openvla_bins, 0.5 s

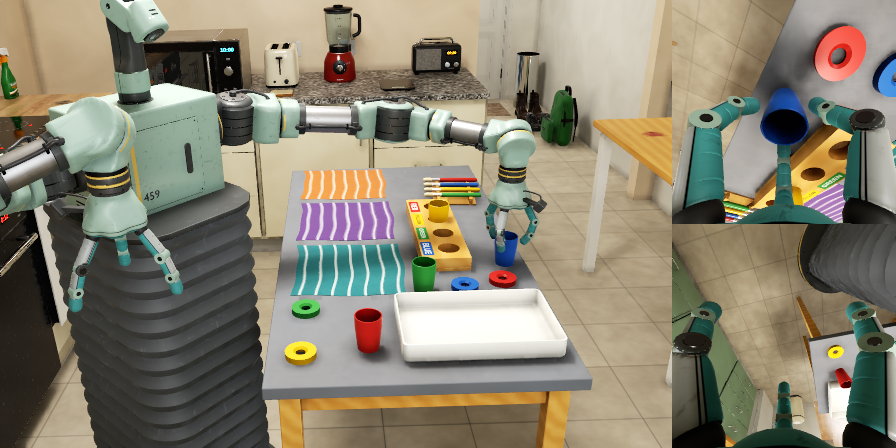R -319 87 1025, 3 91 41, 67 -32 67, 142, tips 0 -82 147, 71 41 147, -71 41 147. L 394 35 1559, 3 91 42, -49 38 -79, 63, tips 0 40 146, 34 -20 146, -34 -20 146. Base. Camera 739, -3 -91 -41

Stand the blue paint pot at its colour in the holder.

128 128 128 128 128 128 255 128 128 128 128 128 128 128 128 128 128 128 128 128 128 128 96 128 122 128 123 131 128 133 131 128 128 128 128
